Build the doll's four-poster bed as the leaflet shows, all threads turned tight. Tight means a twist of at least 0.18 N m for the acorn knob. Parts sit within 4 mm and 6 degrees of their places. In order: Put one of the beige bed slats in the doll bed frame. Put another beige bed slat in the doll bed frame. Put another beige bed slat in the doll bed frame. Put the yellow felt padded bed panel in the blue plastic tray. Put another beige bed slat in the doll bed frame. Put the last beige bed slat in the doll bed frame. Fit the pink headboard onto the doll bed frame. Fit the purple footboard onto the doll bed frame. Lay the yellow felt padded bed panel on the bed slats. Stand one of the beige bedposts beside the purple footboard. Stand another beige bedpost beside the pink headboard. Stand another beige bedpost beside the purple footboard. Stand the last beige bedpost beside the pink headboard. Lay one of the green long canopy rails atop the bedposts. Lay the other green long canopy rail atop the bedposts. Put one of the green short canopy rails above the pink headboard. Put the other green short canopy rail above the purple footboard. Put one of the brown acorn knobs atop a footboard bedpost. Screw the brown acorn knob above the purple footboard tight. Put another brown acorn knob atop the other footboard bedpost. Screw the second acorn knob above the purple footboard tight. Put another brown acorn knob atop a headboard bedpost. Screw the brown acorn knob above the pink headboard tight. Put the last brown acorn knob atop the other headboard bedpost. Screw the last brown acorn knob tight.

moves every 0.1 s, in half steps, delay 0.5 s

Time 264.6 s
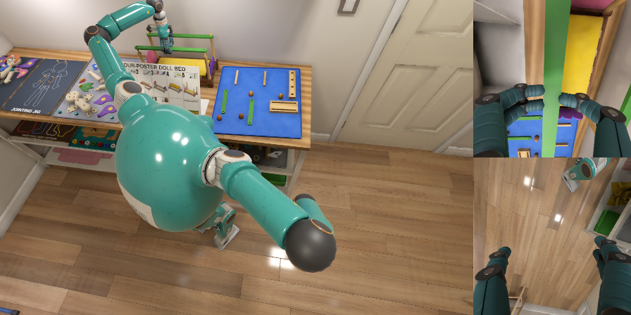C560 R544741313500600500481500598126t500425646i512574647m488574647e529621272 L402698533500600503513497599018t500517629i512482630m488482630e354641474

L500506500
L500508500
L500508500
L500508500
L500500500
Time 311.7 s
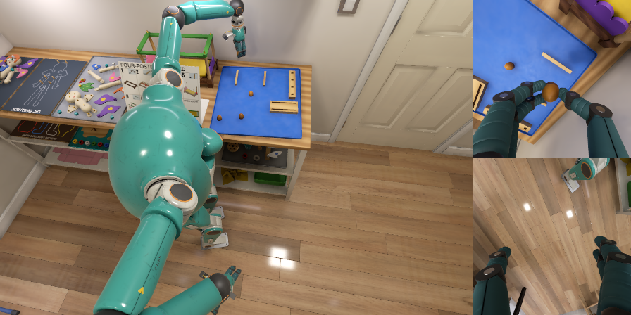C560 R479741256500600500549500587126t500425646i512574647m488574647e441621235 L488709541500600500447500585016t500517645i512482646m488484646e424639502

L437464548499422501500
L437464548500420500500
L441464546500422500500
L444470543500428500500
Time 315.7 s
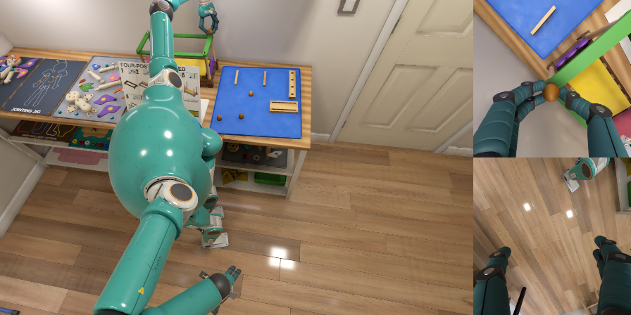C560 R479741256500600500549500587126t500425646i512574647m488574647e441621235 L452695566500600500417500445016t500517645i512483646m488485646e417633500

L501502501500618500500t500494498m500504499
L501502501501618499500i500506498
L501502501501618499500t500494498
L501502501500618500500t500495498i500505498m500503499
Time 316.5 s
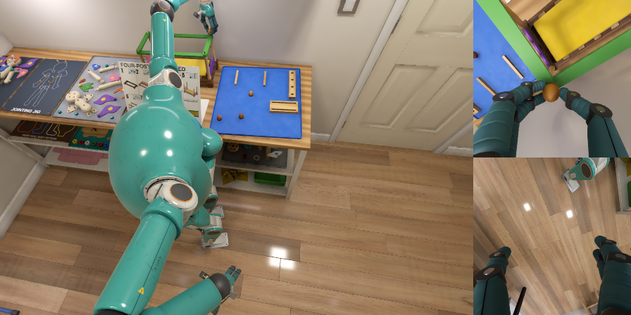C560 R479741256500600500549500587126t500425646i512574647m488574647e441621235 L452695566500600500445500584018t500518646i512482646m488484647e418634500

L500502500500618500500t500494498i500504499m500502500
L500500500501610499500
L501500499501568499500i500505499m500503499
L500500500500524500500
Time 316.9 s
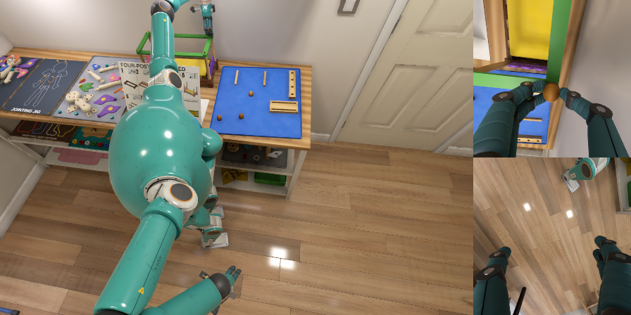C560 R479741256500600500549500587126t500425646i512574647m488574647e441621235 L453695566500600500529500596018t500519646i512482646m488484646e418634500

L500500500500504500500
hold
hold
L499500501500494500500t500496499i500503499m500502500
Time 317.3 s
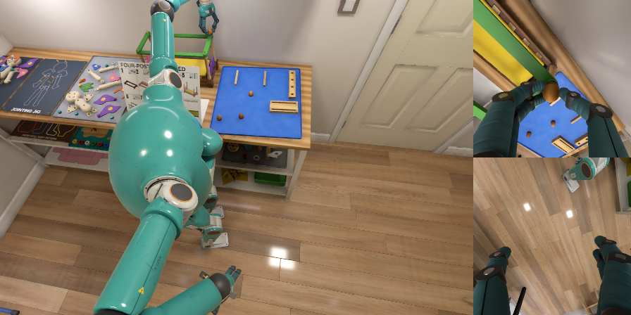C560 R479741256500600500549500587126t500425646i512574647m488574647e441621235 L453695566500600500585500552018t500518646i512482646m488484647e418634500

L499500504500482500500t500499500i500501500m500501500
L499500504500448500500t500501500i500499500m500499500
L499500501500412500500t500502500i500498500m500498500
L499500499500396500500t500503500i500496500m500496500
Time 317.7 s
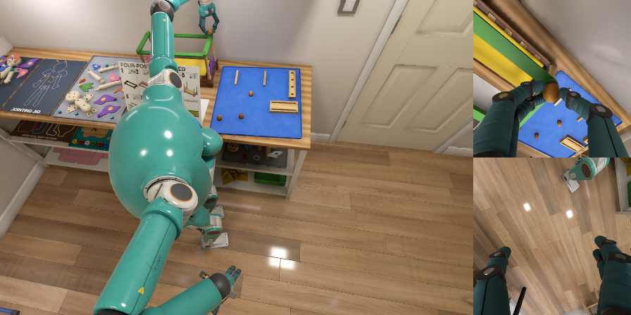C560 R479741256500600500549500587126t500425646i512574647m488574647e441621235 L453695566500600500586500551018t500518646i512482646m488484647e418634500

L497500500500392500500t500504500i500495500m500495500
L497500500499392501500t500504499i500497500m500495499
L497500500499392501500t500502499
L499500499500392500500m500498500
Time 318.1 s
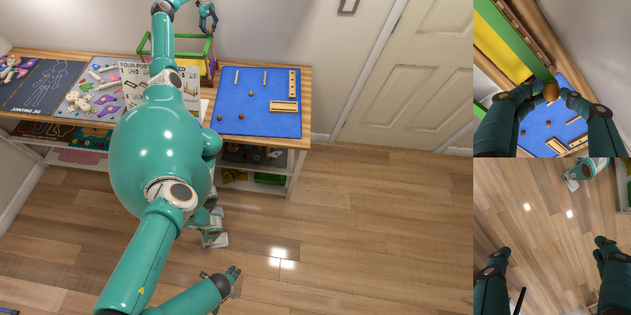C560 R479741256500600500549500587126t500425646i512574647m488574647e441621235 L453695567500600500554500584022t500521646i512481646m488483647e418634500

L499498499500392500500
L499498499500392500500
L500500497500392500500
L500498497500392500500
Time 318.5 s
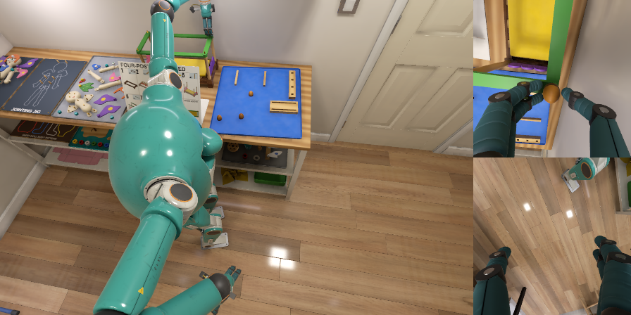C560 R479741256500600500549500587126t500425646i512574647m488574647e441621235 L452695567499600500476500597030t500524645i512477646m488478646e418634500

L501498499497392500500
L501500499497392500500
L501502499500392500500
L500500497501392501500
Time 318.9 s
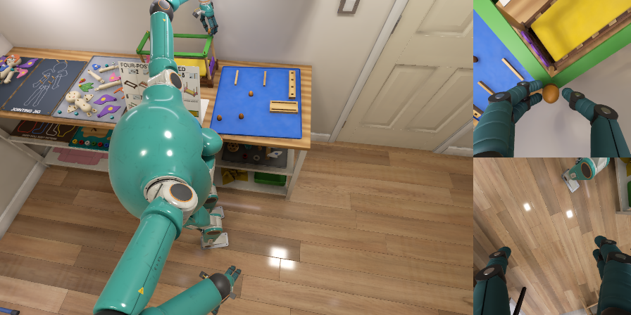C560 R479741256500600500549500587126t500425646i512574647m488574647e441621235 L452695566500600501419499558030t500524645i512477646m488477647e417633500

L500498497499400501500
L500500500500438500500
L501500501500478500500
hold
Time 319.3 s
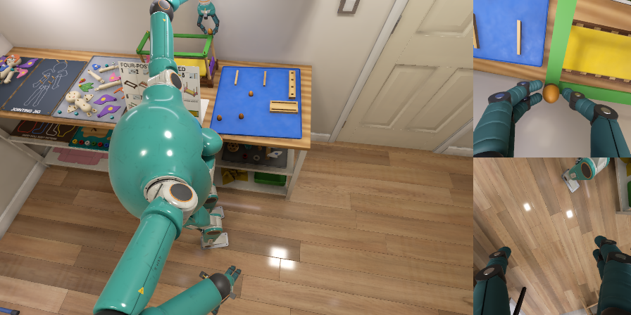C560 R479741256500600500549500587126t500425646i512574647m488574647e441621235 L452694566500600500402500482030t500524645i512477646m488477647e417632500

hold
hold
hold
L500502500
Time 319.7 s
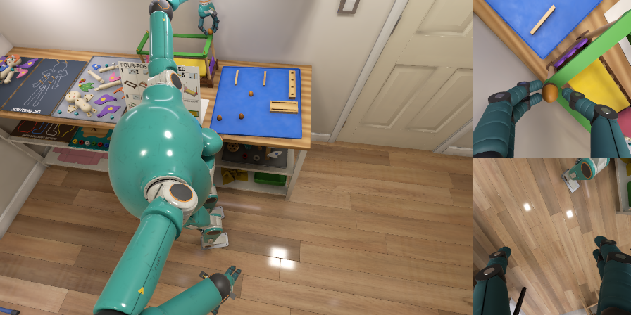C560 R479741256500600500549500587126t500425646i512574647m488574647e441621235 L452694566499600500421500438030t500524645i512477646m488477647e417632500

L501502499
hold
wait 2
L499500501t500496500i500505500m500505500
L497500503500502500500
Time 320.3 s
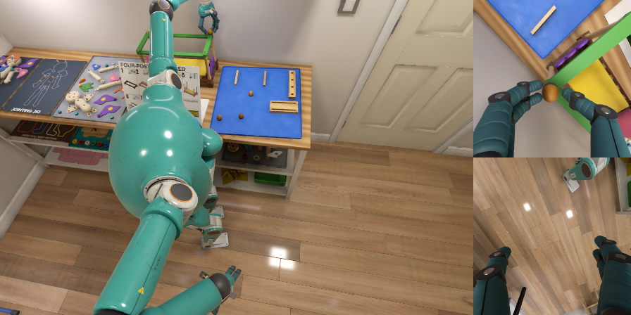C560 R479741256500600500549500587126t500425646i512574647m488574647e441621235 L452694565499600500421500439030t500524645i512477646m488477647e417632500

L499500501500508500500t500496500m500506500
L499500501500520500500i500501500m500501500
L499500501500554500500t500492497i500506498m500507497
L499500501500588500500t500481492i500515495m500515494
L499500501501602499500t500473486i500522490m500522490
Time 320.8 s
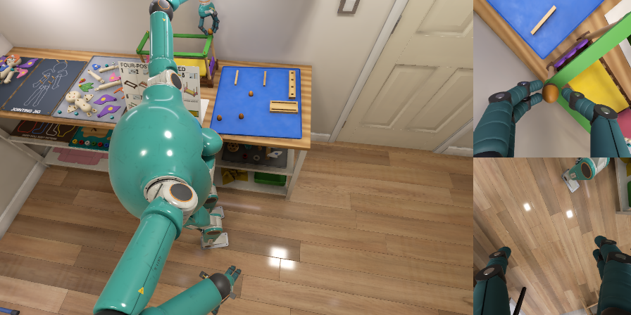C560 R479741256500600500549500587126t500425646i512574647m488574647e441621235 L452694566499600500421500439024t500522645i512480647m488480647e417632500

L497500503501606499500t500475488i500520492
L497498503500608500500
L500498503500608500500t500478489i500518493m500520492
L501498501501608499500t500478490i500517493m500519493
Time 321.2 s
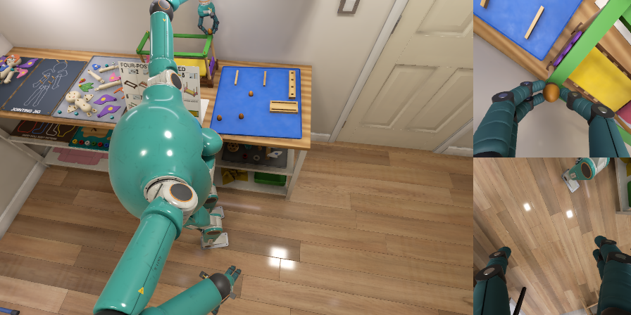C560 R479741256500600500549500587126t500425646i512574647m488574647e441621235 L452695566499600500404499473018t500518644i512483646m488483646e418633500

L501498501501606499500t500479490
L501498501500606500500m500518493
L501498501500608500500t500480491i500516494
L501498501500608500500
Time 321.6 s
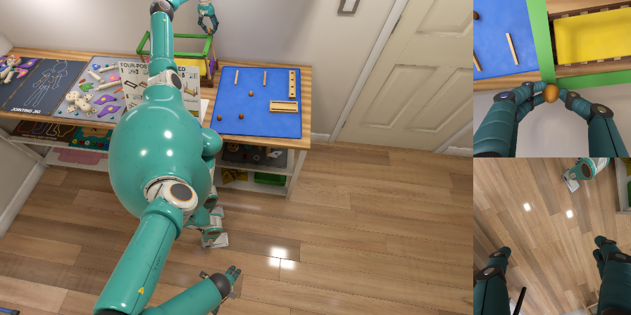C560 R479741256500600500549500587126t500425646i512574647m488574647e441621235 L452695567500600500414500550016t500517644i512484646m488484646e418633500

L503500500501608499500t500481491i500515494m500517493
L503500500501608499500t500481492
L503500500503606500500
L503500500500606500500
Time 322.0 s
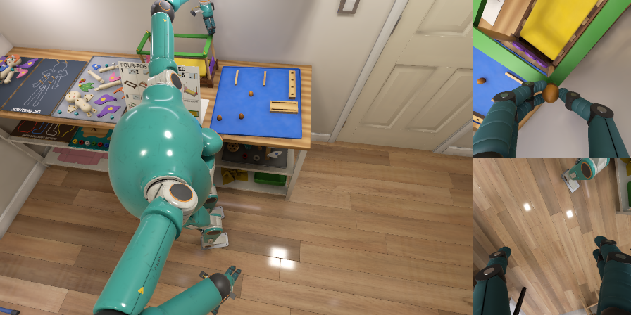C560 R479741256500600500549500587126t500425646i512574647m488574647e441621235 L452695567500600500476500597016t500517644i512484646m488484646e418634500

L501500499500600500500
L501500499500564500500t500482492i500514494m500516494
Li500514495
L500500500500504500500t500483493m500515494
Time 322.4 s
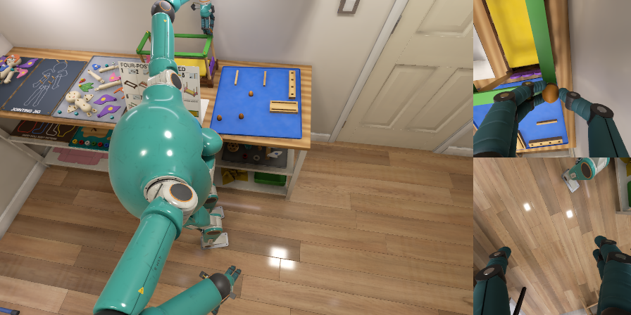C560 R479741256500600500549500587126t500425646i512574647m488574647e441621235 L453695567500600500553500585016t500517644i512484646m488484646e418634500

Li500513495
hold
L500500500500498500500t500487495i500510496m500511496
L500500500500494500500t500496499i500504499m500504499
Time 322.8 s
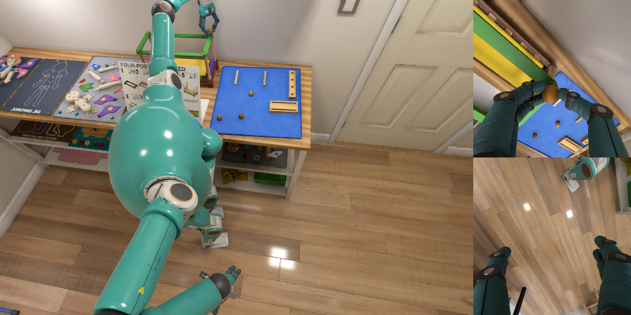C560 R479741256500600500549500587126t500425646i512574647m488574647e441621235 L453695567500600500586500551016t500517644i512484646m488484646e419635501

L497500500500482500500t500501500i500499500m500499500
L497500500500446500500t500502500i500498500m500498500
L497500500500408500500t500503500i500497500m500497500
L500500500500390500500i500497500m500497500
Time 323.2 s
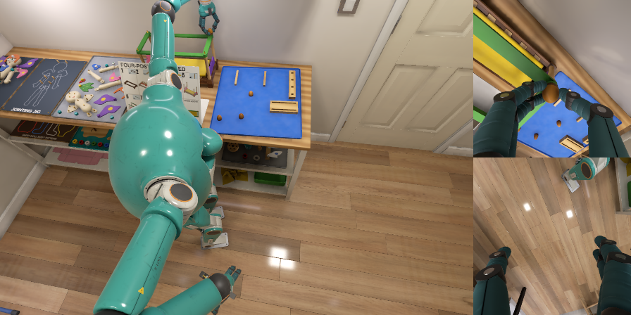C560 R479741256500600500549500587126t500425646i512574647m488574647e441621235 L453695567500600500586500551016t500517644i512484646m488484646e419635500

L500498500499386501500
L499500499499386501500
L499500499500386500500i500498500m500499500
L497500500500386500500t500501500i500498500m500499500
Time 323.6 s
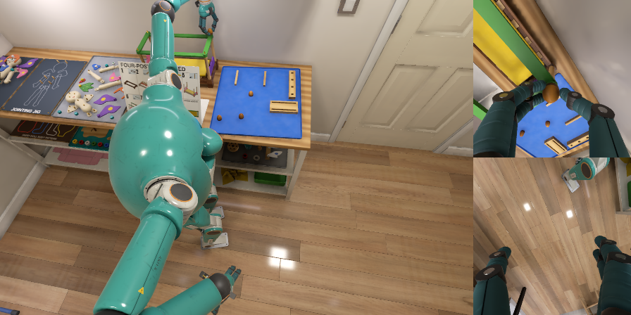C560 R479741256500600500549500587126t500425646i512574647m488574647e441621235 L452695567500600500560500580022t500520645i512482646m488481646e418634500

L499500499500386500500t500502500i500498500m500498500
L499500499499386501500
L499500499499386501500i500499500
L500500497500386500500
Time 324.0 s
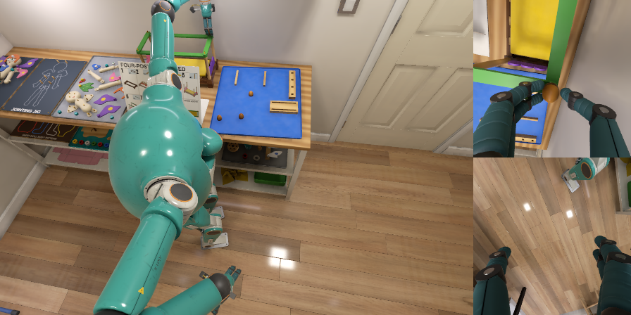C560 R479741256500600500549500587126t500425646i512574647m488574647e441621235 L452695567500600500480499598025t500521645i512480646m488479647e418634500

L500498497500388500500
L500498497500386500500
L501500499500386500500
L501500499500386500500
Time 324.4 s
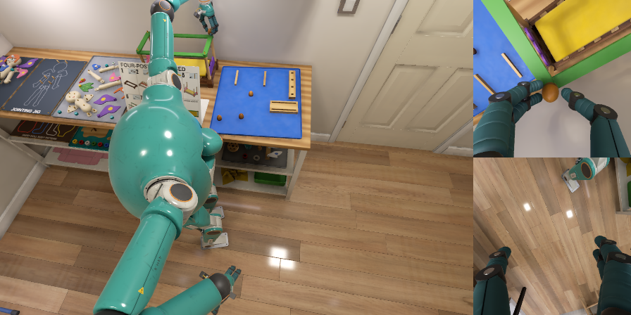C560 R479741256500600500549500587126t500425646i512574647m488574647e441621235 L452695567499600500413499549029t500523645i512478646m488477647e418634500

L501500499499394499500
L501500499500434500500
L500500500500476500500
hold
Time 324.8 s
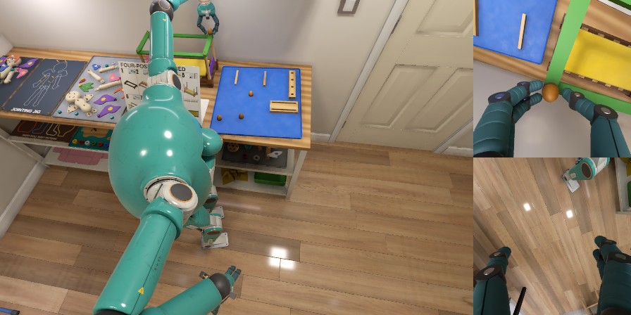C560 R479741256500600500549500587126t500425646i512574647m488574647e441621235 L452694566499600501406500467029t500523645i512478646m488477647e418632500

hold
Lt500497500i500503500m500504500
L501500499500504500500i500504500m500505500
L501500499500508500500t500496500
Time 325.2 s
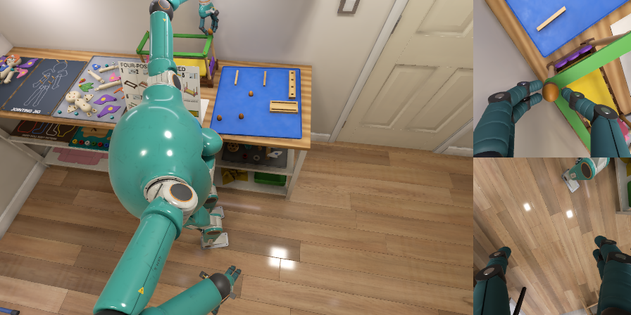C560 R479741256500600500549500587126t500425646i512574647m488574647e441621235 L452694566500600500433500425029t500523645i512478646m488477647e418632499

L500500500500520500500t500496500i500504500m500504500
L499500501500556500500i500502499m500503499
L499500501500592500500t500487495i500510497m500511496
L499502501500610500500t500476489i500518493m500519492
L497500503501614499500t500474487i500520492m500521491
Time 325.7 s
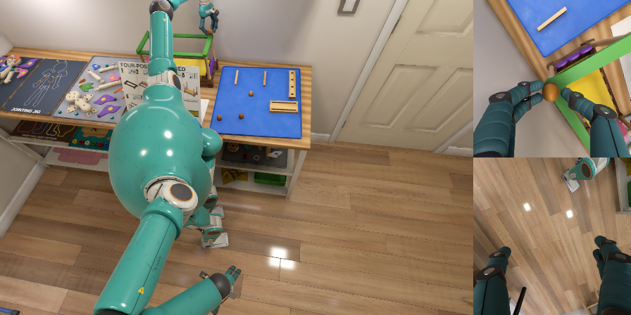C560 R479741256500600500549500587126t500425646i512574647m488574647e441621235 L452694566500600500432500427024t500521645i512480646m488480647e418632499

L497498503501614499500i500520492
L500498503500612500500t500477489i500519493m500520492
L500498503500612500500t500479490i500517494m500519493
L500498503501614499500t500480491i500516494m500518494
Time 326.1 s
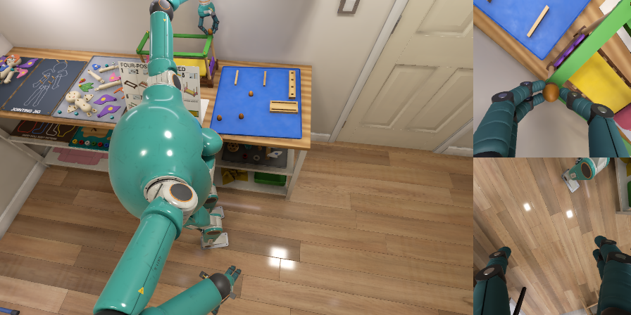C560 R479741256500600500549500587126t500425646i512574647m488574647e441621235 L452695566500600500402500478017t500517644i512483646m488483646e418633500

L501498501501614499500t500481491m500517494
L501500501501614499500t500482492i500515495m500516494
L503500503500614500500t500483493i500514495m500515494
L504500501501614501500t500484493i500513495
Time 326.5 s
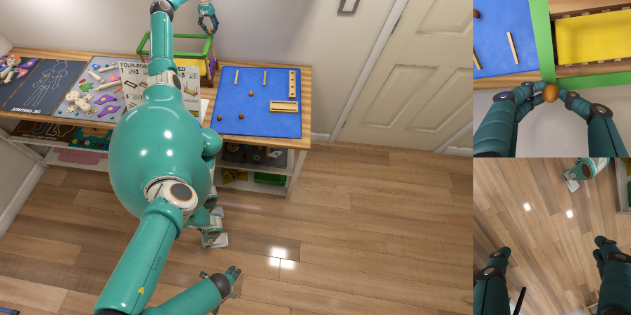C560 R479741256500600500549500587126t500425646i512574647m488574647e441621235 L452695567500600500413500549016t500517644i512484646m488483646e418634500

L503500500501614499500t500485494m500514495
L501500499501612499500i500512496m500513495
L503500500501612499500t500486494i500511496
L503500500500606500500
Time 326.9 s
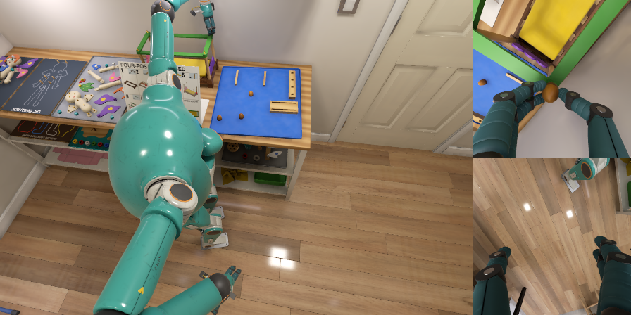C560 R479741256500600500549500587126t500425646i512574647m488574647e441621235 L452695567500600500490500599016t500517644i512484646m488483646e419635500

L503500500500568500500i500510496m500512496
Lt500486495
L499500499500504500500
hold
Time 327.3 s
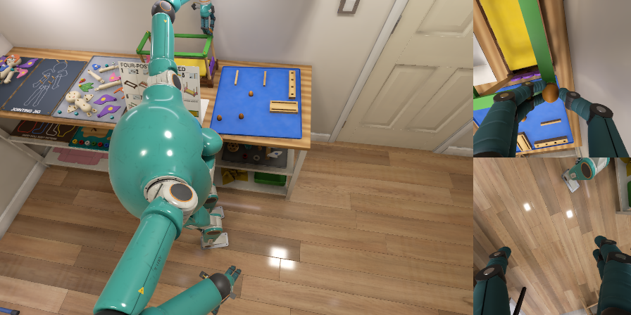C560 R479741256500600500549500587126t500425646i512574647m488574647e441621235 L453695567500600500559500581016t500517645i512484646m488483646e419635500

L500500500
Lt500487495i500510497m500511496
Lt500490496i500507498m500508497
L500500500500494500500t500497499i500502499m500503499
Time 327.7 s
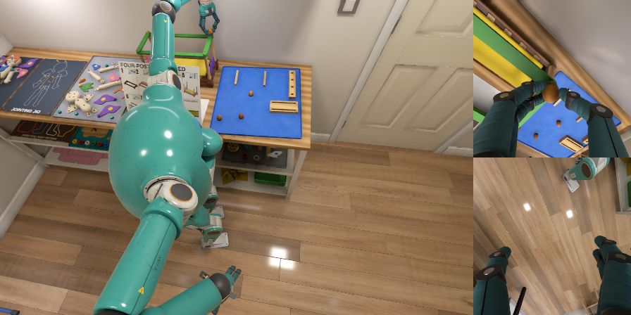C560 R479741256500600500549500587126t500425646i512574647m488574647e441621235 L453695567500600500586500551017t500517645i512484646m488483646e419635501

L499500499500482500500t500501500i500499500m500499500
L497500500500446500500t500502500i500498500m500498500
L497500500500408500500t500503500i500497500m500497500
L499500501500390500500t500503500i500496500m500497500
L497500500499386501500t500503500
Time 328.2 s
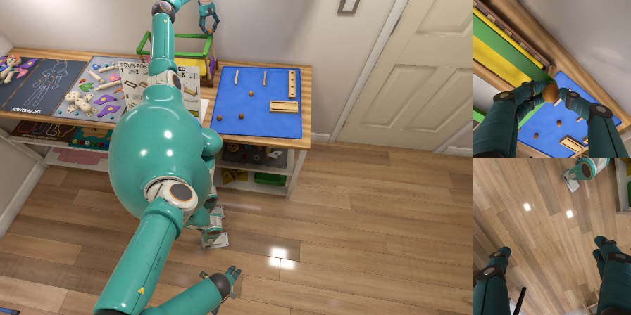C560 R479741256500600500549500587126t500425646i512574647m488574647e441621235 L453695567500600500585500552018t500518645i512483646m488483646e419635501

L497500500499386501500i500498500
L499500499500386500500m500499500
L499500499500386500500i500499500m500499500
L497500497499386501500t500501500m500499500
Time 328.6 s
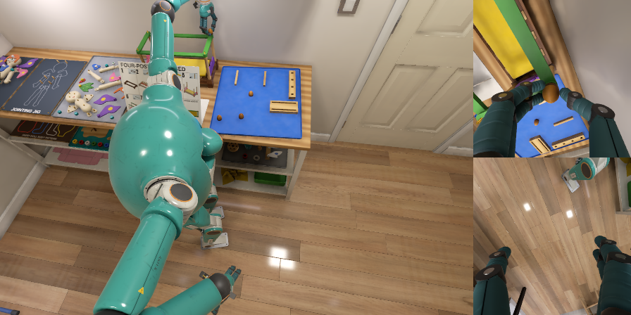C560 R479741256500600500549500587126t500425646i512574647m488574647e441621235 L453695567500600500543500590024t500521645i512480646m488480647e418634500

L500500497499386501500m500499500
L500500497500386500500
L500498497500386500500
L499498499500386500500i500499500
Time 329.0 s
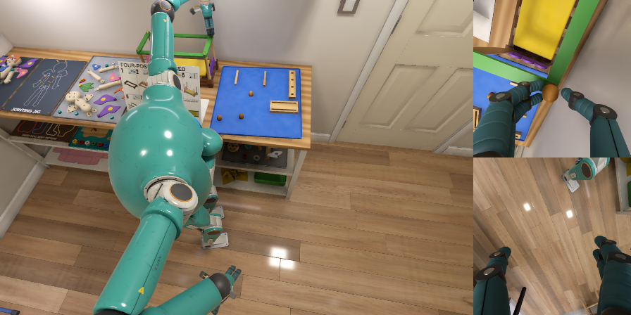C560 R479741256500600500549500587126t500425646i512574647m488574647e441621235 L452695567500600501460499592028t500523645i512478646m488478647e418633500

L501500499500386500500
L501500499500386500500
L501500499497388500500
L501500499499394499500
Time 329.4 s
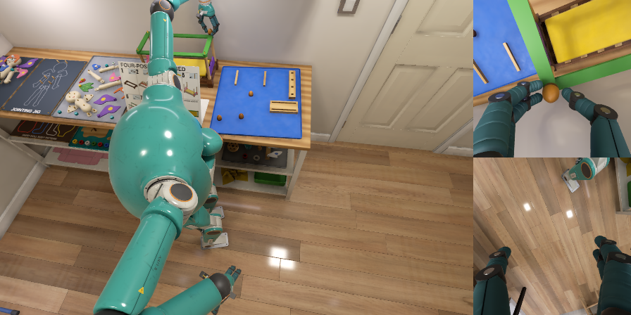C560 R479741256500600500549500587126t500425646i512574647m488574647e441621235 L452695566500600501405499530029t500524645i512478646m488477647e418632500

L500502500500432500500
L500500500
hold
hold
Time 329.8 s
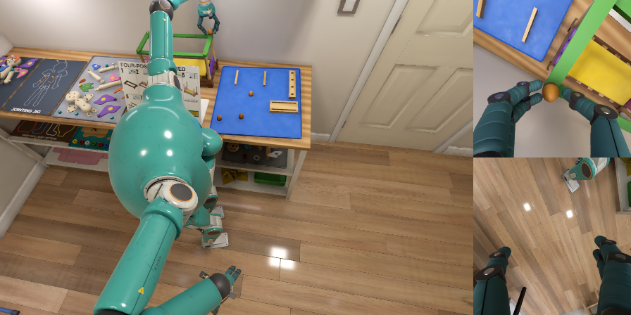C560 R479741256500600500549500587126t500425646i512574647m488574647e441621235 L452694566500600500414500449030t500524645i512477646m488477647e418632499

Lt500496500i500504500m500505500
L500500500500502500500
L500500500500508500500t500496500i500504500m500505500
L500500500500520500500t500496500i500504500m500503500
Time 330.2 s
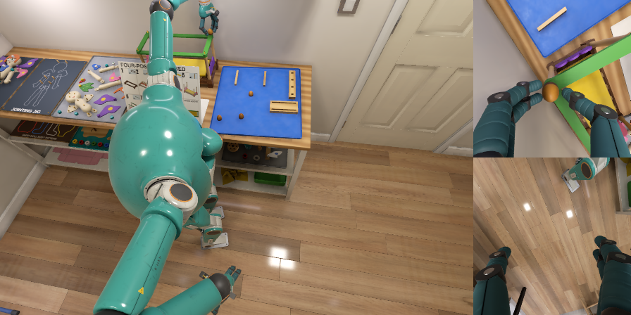C560 R479741256500600500549500587126t500425646i512574647m488574647e441621235 L452695566500600500433500426030t500524645i512477646m488477647e418632499

L499500501500556500500t500494498i500504499m500505498
L497500503500592500500t500485494i500511496m500512495
L497500503500610500500t500480491i500515494m500517493
L499500501501614499500t500482492i500514495m500515494
L500498503501614499500t500482492i500514495m500516494
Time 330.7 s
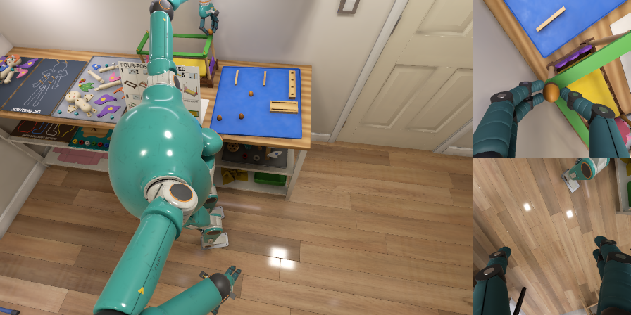C560 R479741256500600500549500587126t500425646i512574647m488574647e441621235 L452695566500600500428500431022t500520645i512481646m488482647e418632499

L500498503500614500500
L500498503500612500500
L501498501501612499500t500483493i500513496m500515495
L501498501501614499500
